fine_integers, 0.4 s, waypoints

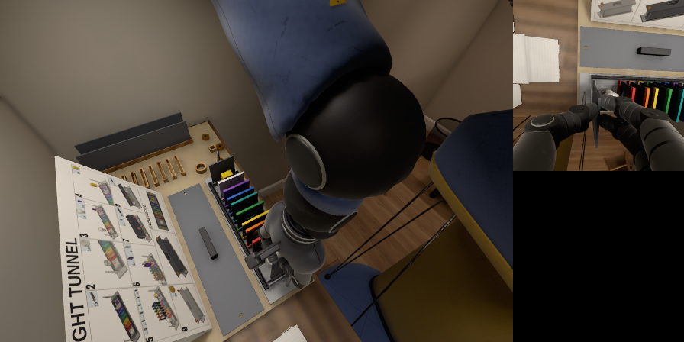R 475 -57 191, 4 -9 -99, 37 -92 10, 0, tips 0 -11 176, 15 10 177, -15 10 177. Base. Camera 549 94 663, -9 -62 -78, -99 13 1
47487,-5719,19061,29889,5713,363,0,0,-1083,17581,1517,987,17742,-1517,1000,17727,0,0,0

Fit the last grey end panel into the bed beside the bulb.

47187,-5520,16012,29946,5816,387,0,0,612,16728,1517,-434,17109,-1517,-363,17149,-4,3,2
